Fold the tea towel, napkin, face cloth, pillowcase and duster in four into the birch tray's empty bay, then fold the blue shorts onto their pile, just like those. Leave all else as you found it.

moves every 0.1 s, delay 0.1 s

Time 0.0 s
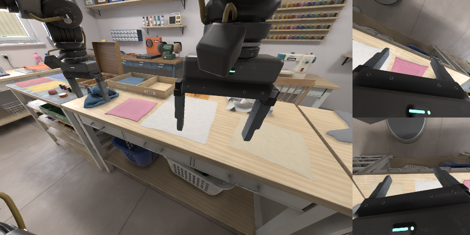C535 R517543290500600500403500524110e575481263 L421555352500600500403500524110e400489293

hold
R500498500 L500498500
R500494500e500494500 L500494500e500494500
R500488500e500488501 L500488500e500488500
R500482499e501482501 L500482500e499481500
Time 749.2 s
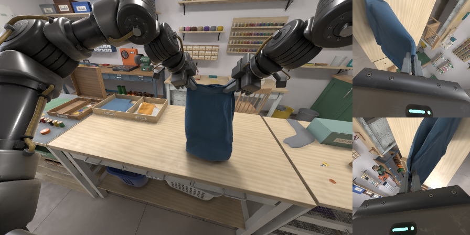C535 R549550356475571566481563425006e616512277 L520550363553571546518437575005e424513326

R496513484496500501500 L496513484496500501500
R496514483496500501500 L496514484496500501500
R497513483496500501500 L497513483496500501500
R497513484496500501500e503501498 L497513483496500501500
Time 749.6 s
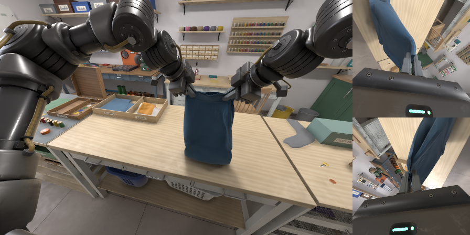C535 R548554350474573563480559422006e617514276 L519554357553573543519441578005e423514326

R496512483496500501500e502499497 L496512483495500502500
R496511482495499501500 L495511483495500502500e497498498
R496510481495499501500 L495510482495500501500e496494495
R496509481495500501500 L495509481495500501500e495491493
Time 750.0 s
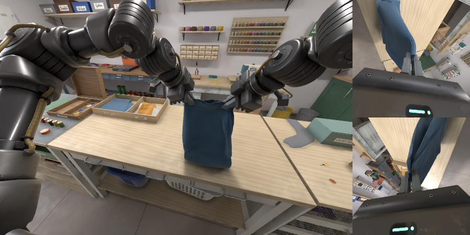C535 R546559343472577558479554419006e618514275 L517559351551577538520446582005e422515326

R495510481495500501500 L496510481495500501500e496493495
R495510481494500501500 L495510481495500501500
R496510482495500501500 L496510481495500501500
R496510482495500501500 L496510482494501502500
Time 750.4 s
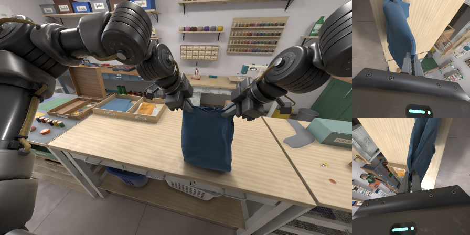C535 R544564336471580553479548415006e619514275 L516563344550580533521451585005e420512325

R495510481495500501500 L496510481494501502500
R496510481495500501500 L496510481495500501500
R496510481495500501500 L495510481495500501500
R496510481494500501500 L495511481495500501500
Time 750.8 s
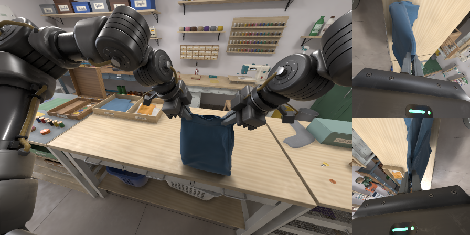C535 R542568329470583548478542412006e620515275 L514567336549583528522458588005e420513325

R495510482494500501500 L495510482495500501500
R496510483495500501500 L496510483495500501500
R496509483495499501500 L496510483494500502500
R496509482495499502500 L496510482494500502500
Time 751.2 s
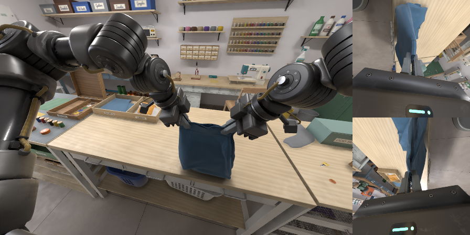C535 R541572322469585541477536409006e620516275 L512572329548585522522464591005e419514325

R496509482495500502500 L496509482495500501500
R496510482495500501500 L496510482495500501500
R496510483495500501500 L496510483495500501500
R495510483495500501500 L495510483494501501500
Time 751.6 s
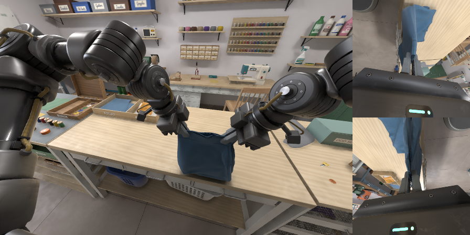C535 R539576315467587536477529407006e621518276 L510576322546587516523471593005e419515326

R496510483495500501500 L495509483494501501500e499502500
R496509484495500501500 L496509484495500502500
R498505489 L498506489497500501500
hold
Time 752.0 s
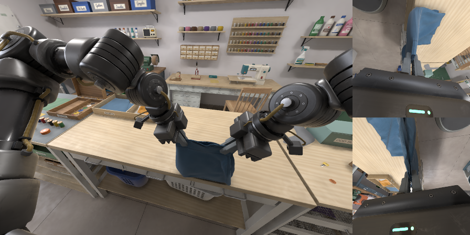C535 R537580309465589530476523406006e622519276 L509580316544589510523478595005e419516326

R500500499
hold
R500500500499500500500
hold
